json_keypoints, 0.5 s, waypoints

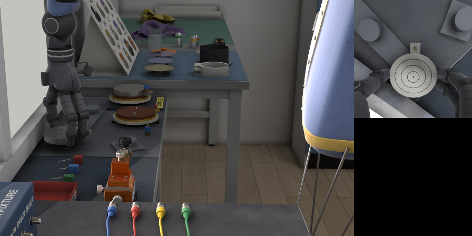R 745 72 41, 0 -1 -100, -74 67 -1, 94, tips 0 -59 176, 15 58 178, -15 58 178. Camera 200 1361 512, 19 -93 -30, -98 -20 1
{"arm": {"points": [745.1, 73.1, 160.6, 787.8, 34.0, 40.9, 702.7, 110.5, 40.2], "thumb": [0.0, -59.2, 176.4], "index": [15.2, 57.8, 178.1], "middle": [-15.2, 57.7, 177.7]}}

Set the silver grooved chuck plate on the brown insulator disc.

{"arm": {"points": [745.0, 73.3, 160.9, 781.5, 39.9, 41.2, 709.0, 105.0, 40.6], "thumb": [0.0, -36.8, 175.0], "index": [15.2, 39.8, 177.8], "middle": [-15.2, 38.7, 177.5]}}
